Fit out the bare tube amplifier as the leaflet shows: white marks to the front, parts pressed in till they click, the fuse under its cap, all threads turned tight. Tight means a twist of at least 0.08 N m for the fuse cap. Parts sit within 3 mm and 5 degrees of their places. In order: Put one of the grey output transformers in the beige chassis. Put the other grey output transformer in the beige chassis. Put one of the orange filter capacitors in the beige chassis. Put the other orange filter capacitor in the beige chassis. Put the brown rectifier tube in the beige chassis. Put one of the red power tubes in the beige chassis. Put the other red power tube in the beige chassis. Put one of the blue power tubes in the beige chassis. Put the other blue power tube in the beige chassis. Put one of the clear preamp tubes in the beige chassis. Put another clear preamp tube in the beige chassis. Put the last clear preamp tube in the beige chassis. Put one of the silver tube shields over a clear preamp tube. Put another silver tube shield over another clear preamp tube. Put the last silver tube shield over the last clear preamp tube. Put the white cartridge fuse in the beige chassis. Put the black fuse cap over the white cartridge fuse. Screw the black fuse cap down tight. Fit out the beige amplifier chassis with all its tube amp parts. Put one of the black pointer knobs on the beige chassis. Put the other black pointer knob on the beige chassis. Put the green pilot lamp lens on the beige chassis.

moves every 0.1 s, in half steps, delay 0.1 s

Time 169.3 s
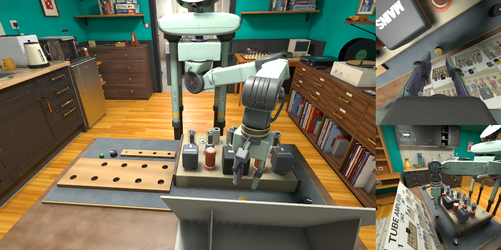C529 R537606349500600501583500444034e573550432

R501548502
R500526500500500500500
hold
hold
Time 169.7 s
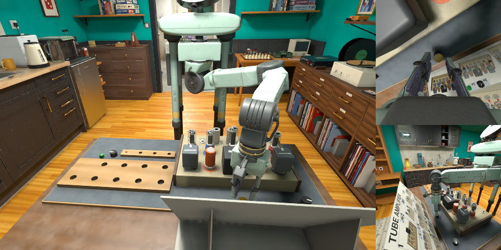C529 R537617349500600500583500444034e575554431

hold
R501514502
R500528500
R500530500
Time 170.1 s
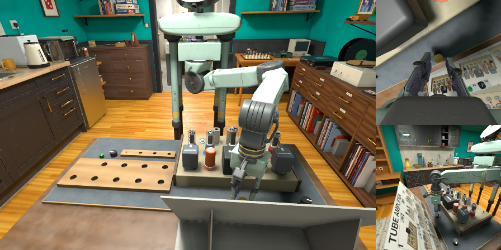C529 R537618349500600500583500444034e575555431

R500522500500500500466
R500510500
R500504500
hold
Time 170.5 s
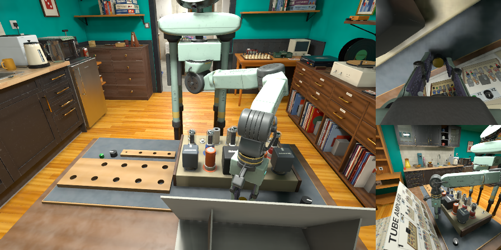C529 R537623349500600500583500444031e575557431

hold
hold
hold
hold
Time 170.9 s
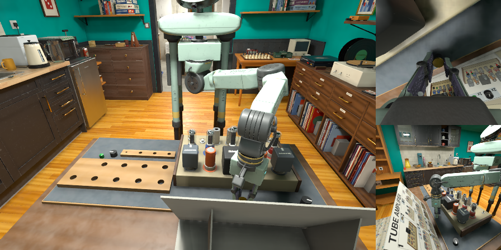C529 R537623349500600500583500444024e575557431

R500498500
R500482500
R500458500
R501426502
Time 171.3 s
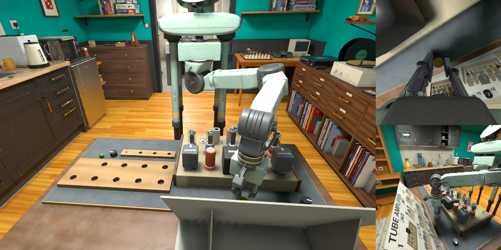C529 R537621349500600500583500444024e575557431

R504398507500496500500
R510390524500486500500
R521394544500474500500
R530408566500458500500e526452559
